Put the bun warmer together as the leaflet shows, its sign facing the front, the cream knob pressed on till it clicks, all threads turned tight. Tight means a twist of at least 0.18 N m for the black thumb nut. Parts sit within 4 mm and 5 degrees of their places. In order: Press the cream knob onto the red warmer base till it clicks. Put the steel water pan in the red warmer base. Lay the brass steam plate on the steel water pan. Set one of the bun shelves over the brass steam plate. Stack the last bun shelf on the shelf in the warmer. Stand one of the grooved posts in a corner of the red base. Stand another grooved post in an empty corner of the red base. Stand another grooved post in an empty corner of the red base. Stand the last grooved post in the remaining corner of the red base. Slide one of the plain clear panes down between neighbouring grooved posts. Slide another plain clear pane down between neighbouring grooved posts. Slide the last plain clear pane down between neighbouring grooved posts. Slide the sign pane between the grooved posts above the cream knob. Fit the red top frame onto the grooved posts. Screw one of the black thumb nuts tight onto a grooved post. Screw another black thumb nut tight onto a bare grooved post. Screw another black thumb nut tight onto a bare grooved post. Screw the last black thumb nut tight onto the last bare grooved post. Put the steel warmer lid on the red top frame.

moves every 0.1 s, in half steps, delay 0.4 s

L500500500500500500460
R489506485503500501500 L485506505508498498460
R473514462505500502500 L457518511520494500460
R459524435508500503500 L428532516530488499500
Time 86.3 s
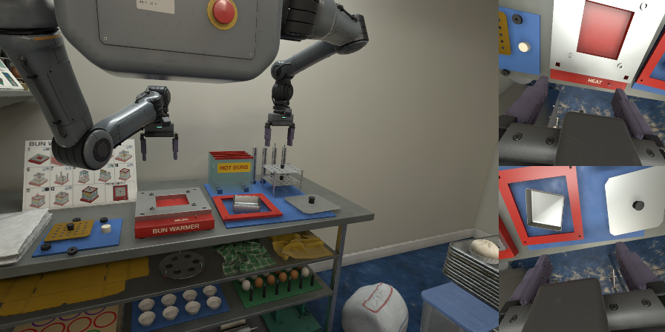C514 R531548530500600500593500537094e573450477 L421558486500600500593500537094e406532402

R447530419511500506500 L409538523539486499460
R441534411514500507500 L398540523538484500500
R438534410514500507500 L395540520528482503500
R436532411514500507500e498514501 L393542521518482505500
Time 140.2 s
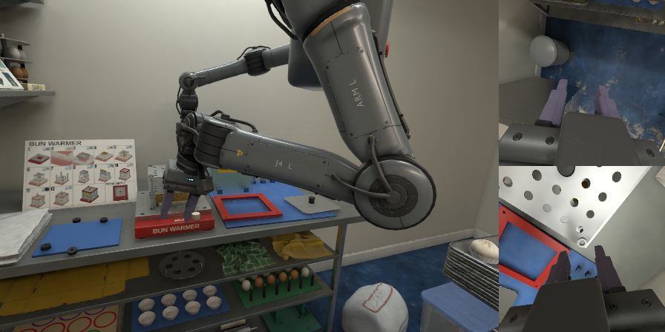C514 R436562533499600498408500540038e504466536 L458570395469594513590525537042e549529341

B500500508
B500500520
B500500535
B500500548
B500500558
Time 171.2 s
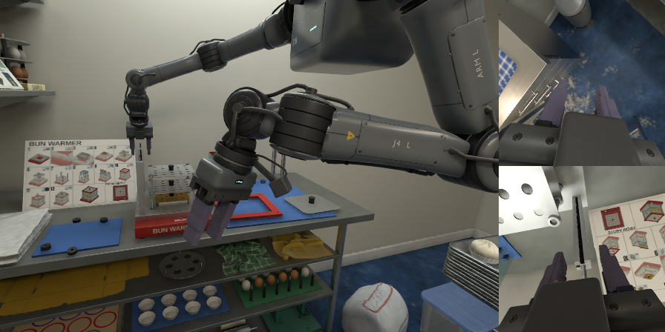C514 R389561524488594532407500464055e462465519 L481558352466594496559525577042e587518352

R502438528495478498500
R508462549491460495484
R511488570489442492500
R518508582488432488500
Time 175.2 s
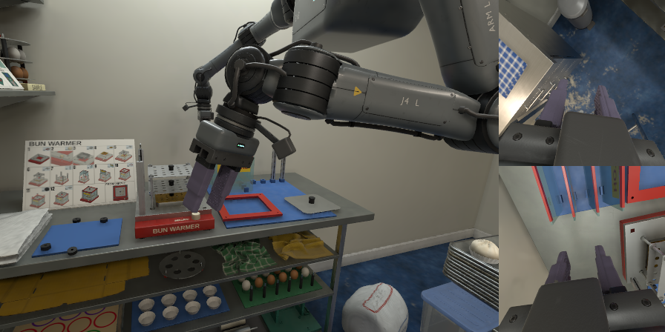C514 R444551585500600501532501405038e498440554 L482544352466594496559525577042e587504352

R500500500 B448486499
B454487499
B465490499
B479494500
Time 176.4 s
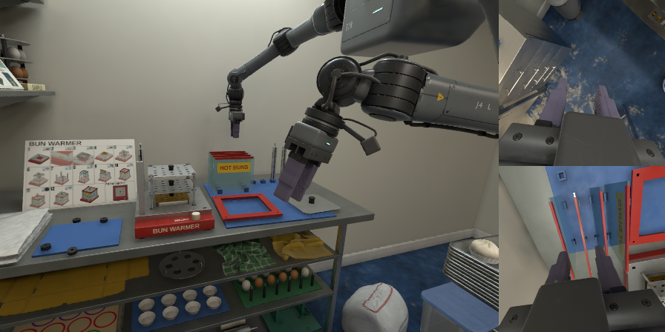C514 R481551600500600501531501405038e535440568 L518544367466594496559525577042e624504366

R550508587
R562510595
R580510591
R595510575
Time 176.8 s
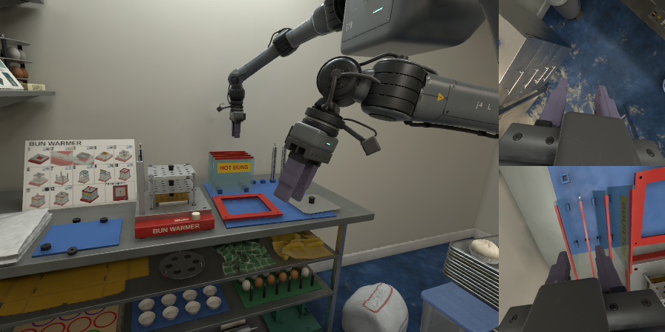C514 R483551604501600501531501405038e535440568 L518544367466594496559525577042e624504367

R608510551
R616510530
R620510510
R616510497
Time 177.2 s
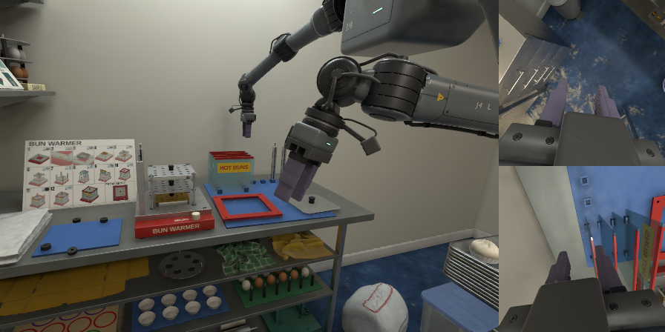C514 R499554624501600501532500405038e535445567 L518544367466594496559525577042e624504367

R591512493
R561514494
R529510495
hold
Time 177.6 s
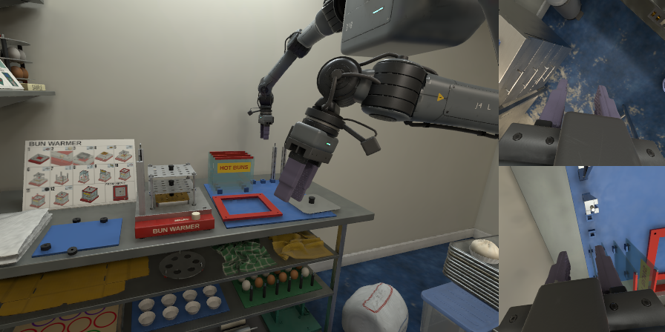C514 R525556629501600501532501405038e551440574 L518544367466594496559525577042e624504367

hold
hold
hold
hold
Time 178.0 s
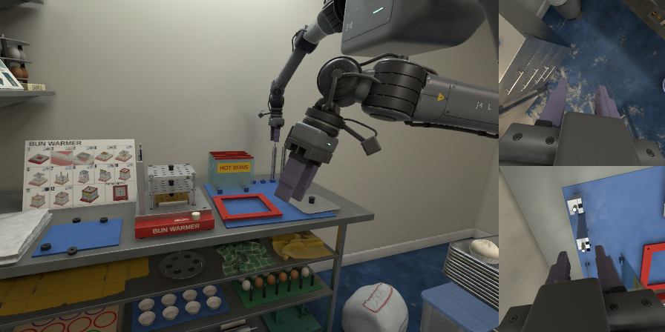C514 R536558628500600501531501405038e559435575 L518544367466594496559525577042e624504367

R498500501
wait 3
R505518497
R509538496
R506548495
R502548499
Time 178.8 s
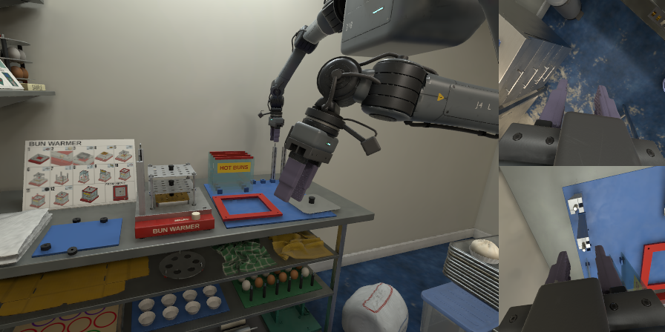C514 R536558628500600501531501405038e559435575 L518544367466594496559525577042e624504367

R500542500
R500534500500498500462
R501520502
R500508500
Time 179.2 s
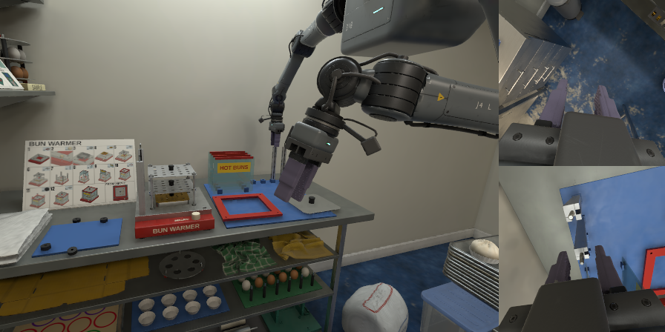C514 R537566628501600501531500405038e556440574 L518544367466594496559525577042e624504367

R501502502
hold
hold
hold
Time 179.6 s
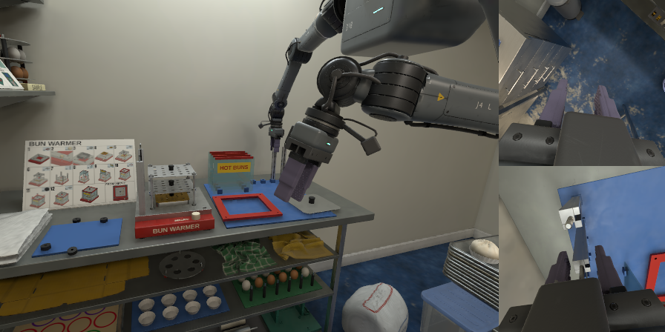C514 R537573628501600500532500405031e552447572 L518544367466594496559525577042e624504367

hold
R499466498
R496436486
R489440448500502500500
R478464402
R468482380
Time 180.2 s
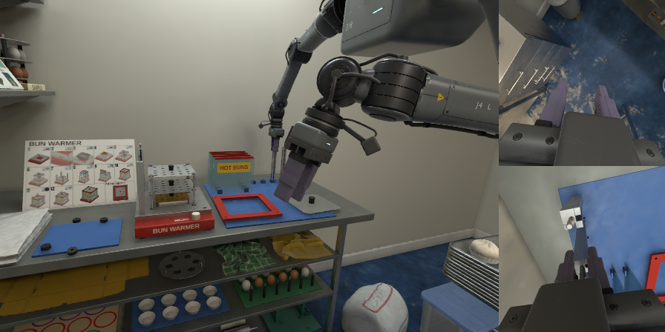C514 R537573628500600500532500405019e552447572 L518544367466594496559525577042e624504367

R462490381
R456492382
R449494382
R444494385
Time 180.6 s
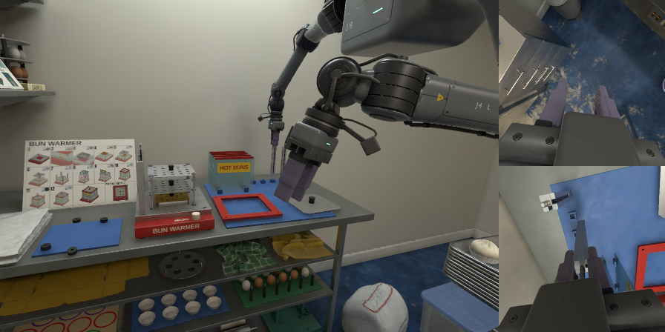C514 R534562616501600502532502405019e562432576 L518544367466594496559525577042e624504367

R440494387
R438494392498512501500
R434494392498526501500
R430494393500540500500
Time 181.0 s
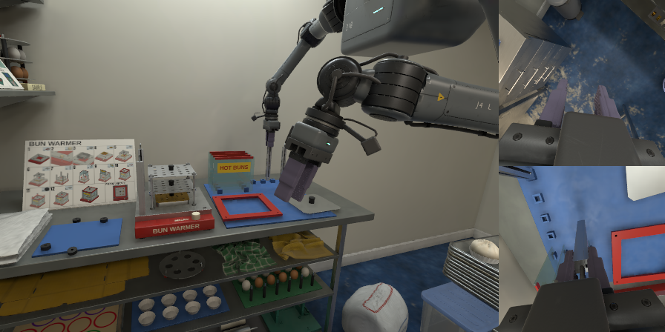C514 R525560590501600502532501405019e565428576 L518544367466594496559525577042e624504367

R429492394500550500500
R428492397500556500500
R426494398498558501500e422534475
R426494398498560501500
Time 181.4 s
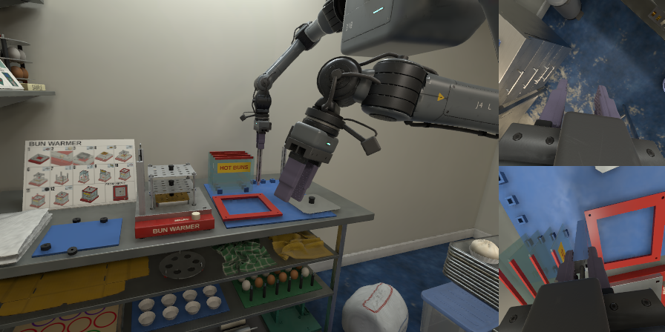C514 R511558565500600501522501403019e559432576 L518544367466594496559525577042e624504366

R424492399500560500500
R426494398500560500500
R424494399500560500500
R427494400500560500500
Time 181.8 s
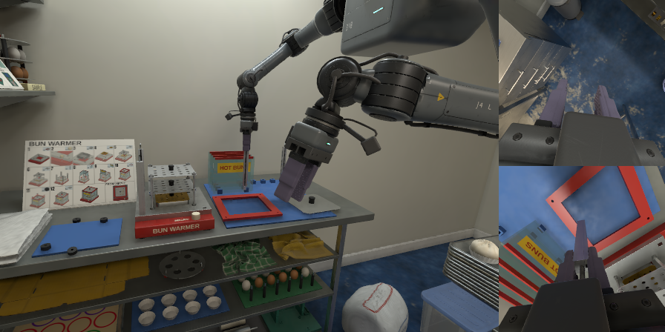C514 R495557542501600501482501402019e544440571 L518544367466594496559525577042e624504366

R429492396501560502500
R431492395501558502500
R436494400500556500500
R451504424500542500500
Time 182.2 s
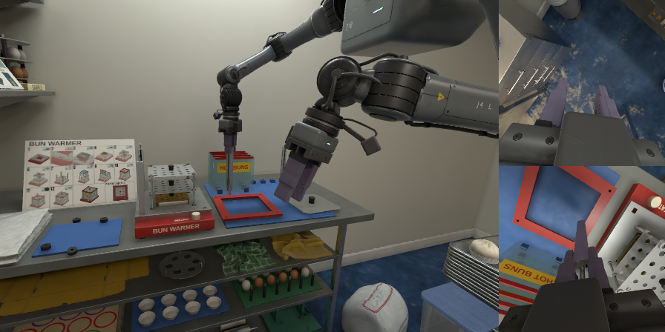C514 R478556520501600500440501420019e525448561 L518544367466594496559525577042e624504366

R471514452500526500500
R489512481500514500500
hold
hold
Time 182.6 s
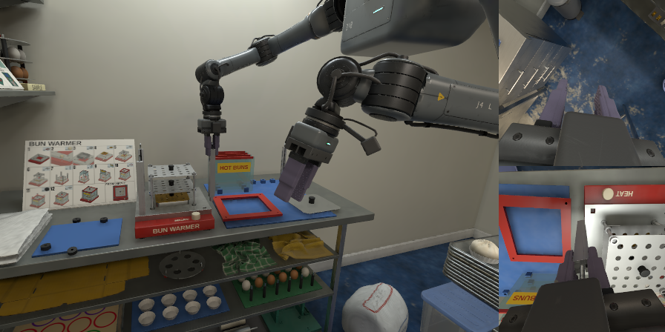C514 R463554497501600500412501453019e509455545 L518544367466594496559525577042e624504366

R500500500
hold
R499502498
R499506498
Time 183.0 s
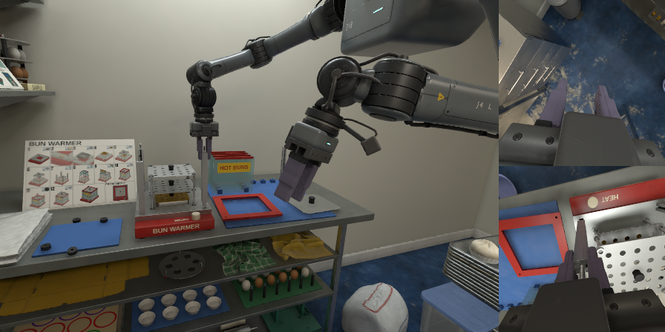C514 R459556490501600500406501465019e505458539 L518544367466594496559525577042e624504366

R499508498
R500510500
R501510502
R500510500e496498497
R500512500
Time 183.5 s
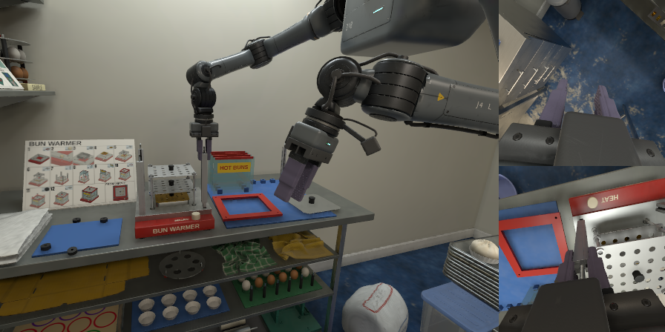C514 R459557490501600500406501465019e505458538 L518544367466594496559525577042e624504366

R500510500
R500510500
R500510500
R500510500
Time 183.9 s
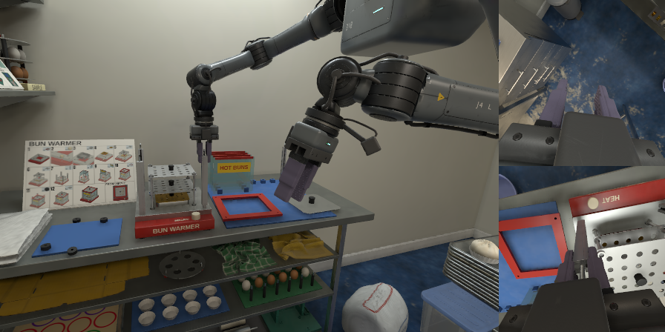C514 R459560490501600500406501465019e505459537 L518544367466594496559525577042e624504367

R500508500
hold
R500500500
hold
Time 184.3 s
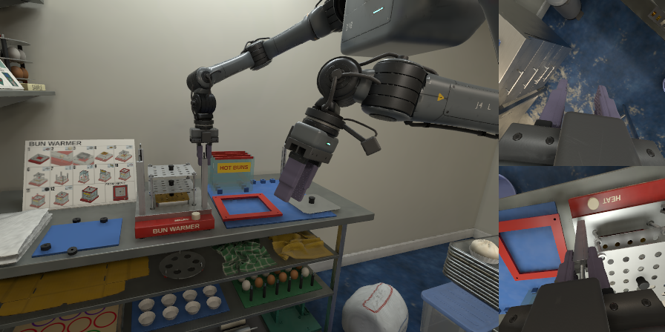C514 R459562490501600500406501465019e504460537 L518544367466594496559525577042e624504367

hold
hold
hold
hold
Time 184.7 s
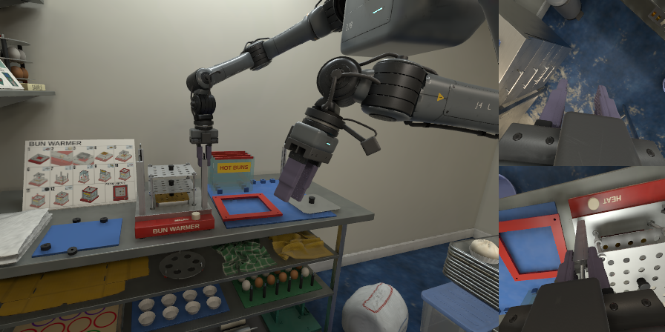C514 R459562490501600500406501465019e504460536 L518544367466594496559525577042e624504367

R500500500500500500535
hold
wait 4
R500490500
R500458500
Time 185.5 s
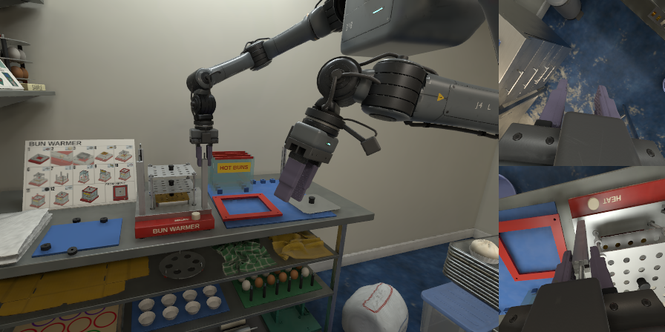C514 R459562490501600500406501465032e504460537 L518544367466594496559525577042e624504367

R497432512502500504500
R494434549502500510500
R493452585505500515484
R495476613509502520500
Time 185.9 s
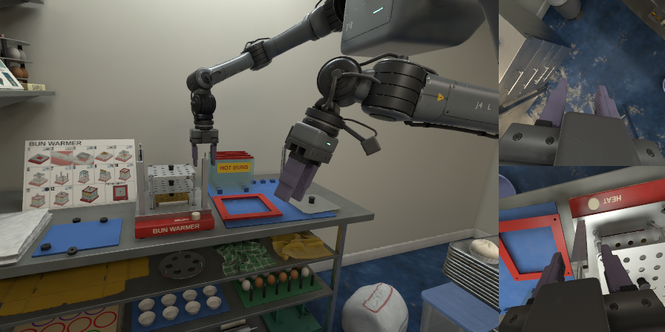C514 R459562490501600500406501465054e504460537 L518544367466594496559525577042e624504367

R497496625512502521500
R503506629515502522500
R507504629517502523500
R514504628519502522500
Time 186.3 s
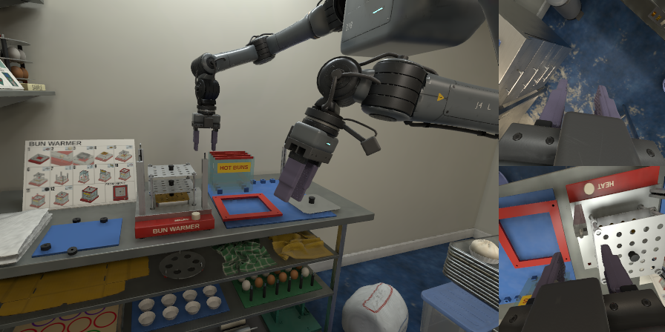C514 R458549500494600503406495465054e510452547 L518544367466594496559525577042e624504367

R521504629520502519500
R528504626522502514500
R534502625522504510500
R543504621521504501500
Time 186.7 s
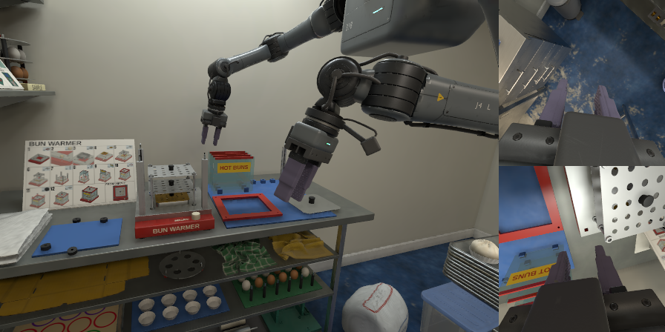C514 R459548528478597514408483465038e525448561 L518544367466594496559525577042e624504367

R552504617518504496500
R558504614517504494500
R566504613517504494500
R574504607515504495500
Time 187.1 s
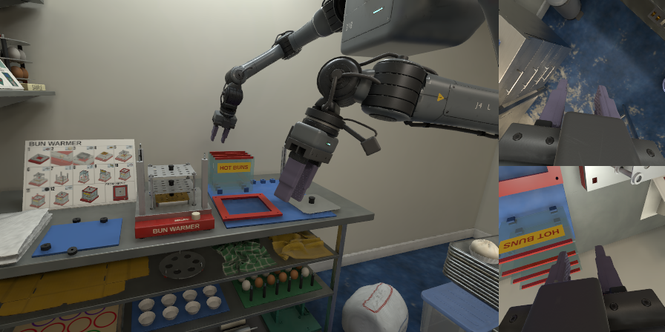C514 R465549557468590529409479464038e540443570 L518544367466594496559525577042e624504367

R578504600513504494500
R584506595512504492500
R591506590507504492500
R597504585503502492500
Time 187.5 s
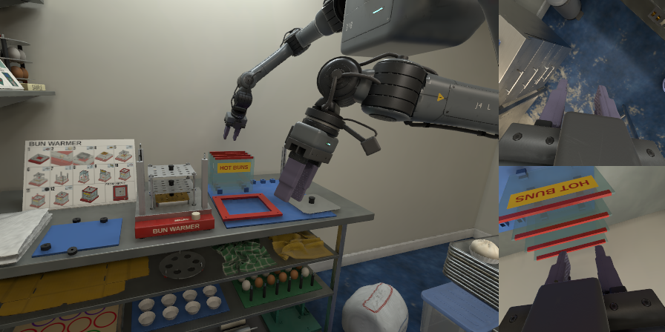C514 R477550582472586542407488464038e549438573 L518544367466594496559525577042e624504367

R600506577498502490500e543474507
R603508569490502489500e541478503 Le499500498
R606506565487502491500
R610506561488502493500
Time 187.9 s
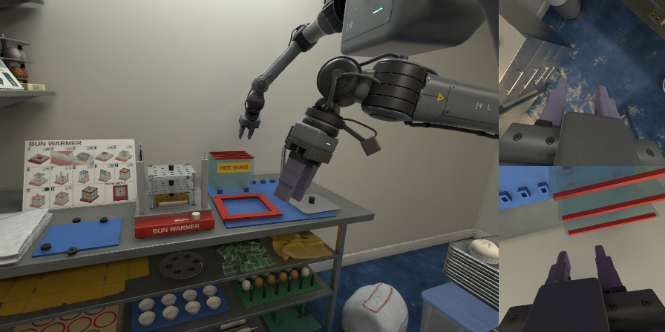C514 R496551604478584550406496467038e558432575 L518544367466594496559525577042e624504367

R613508553486500493500
R613506549485500496500
R606508543486500498500
R578512530490500498500
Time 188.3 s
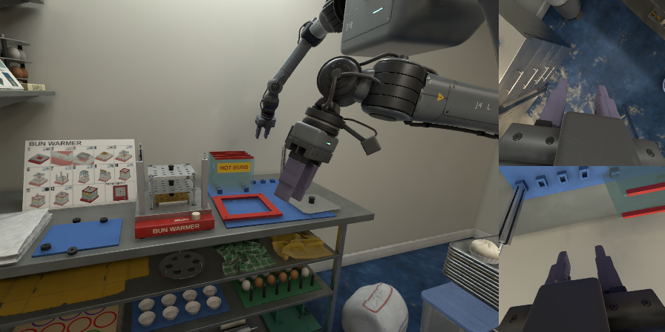C514 R519553620485588546405501468038e567426576 L518544367466594496559525577042e624504367

R548514517495500498500
R521510508
hold
hold
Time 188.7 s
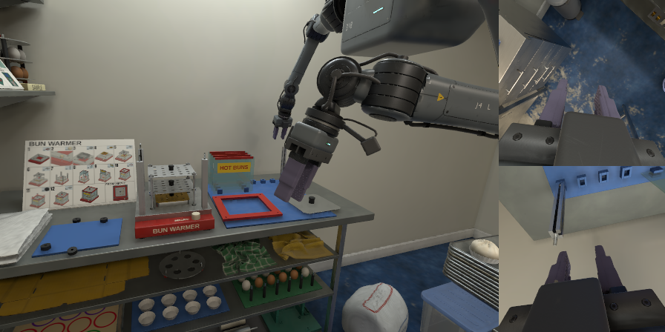C514 R544554631489593536405501468038e571423576 L518544367466594496559525577042e623504367

R500520500
R503542501
R501552497
R502550499
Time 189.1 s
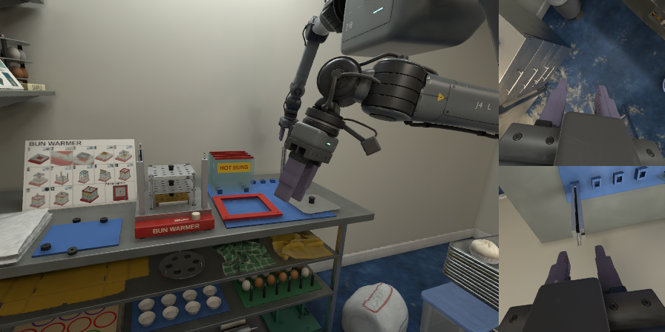C514 R550556634489594534405501468038e570424576 L518544367466594496559525577042e624504367

R502544499
R502536499500500500462
R503522501
R500510500
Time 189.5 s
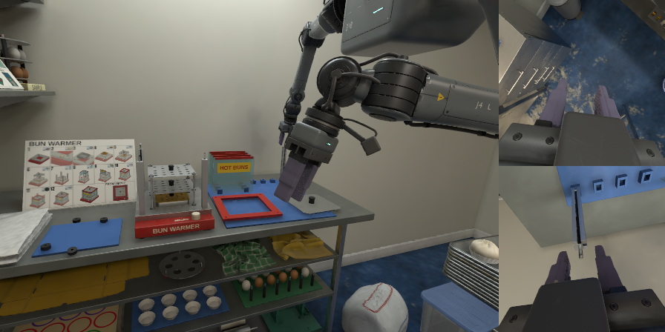C514 R550564634489594533405501468038e565431576 L518544367466594496559525577042e623504367

hold
hold
hold
hold
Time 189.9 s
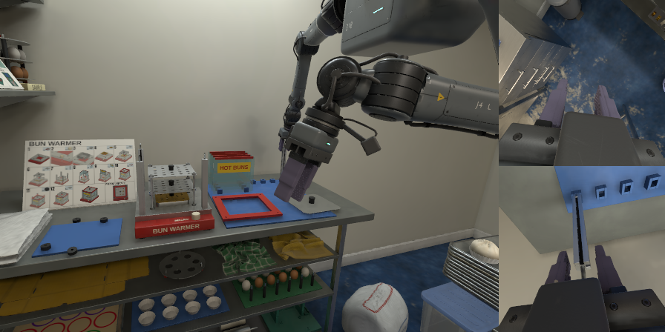C514 R551572634489594533405501468038e559439575 L518544367466594496559525577042e623504367

hold
hold
hold
hold
